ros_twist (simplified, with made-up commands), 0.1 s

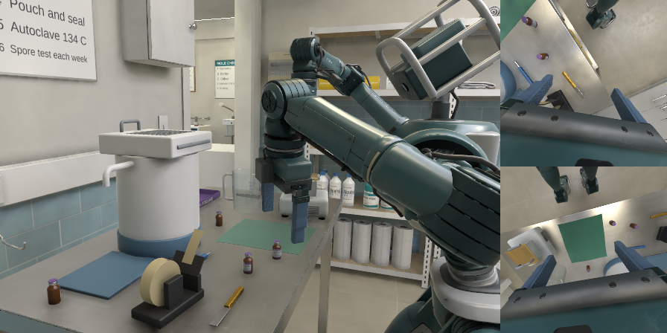R 352 14 302, 0 0 -100, 0 100 0, 110. L 299 375 179, 6 -16 -99, -67 73 -16, 110. Base. Camera 126 971 379, 36 -92 -17, -93 -36 1

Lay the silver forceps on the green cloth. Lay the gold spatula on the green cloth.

right_twist: {linear: {x: 0.000, y: 0.000, z: 0.000}, angular: {x: 0.00, y: 0.00, z: 0.00}}
right_gripper: {position: 0.110}
left_twist: {linear: {x: 0.072, y: -0.043, z: -0.054}, angular: {x: 0.10, y: 0.06, z: 0.33}}
left_gripper: {position: 0.110}
cmd_vel: {linear: {x: 0.000, y: 0.000}, angular: {z: 0.00}}
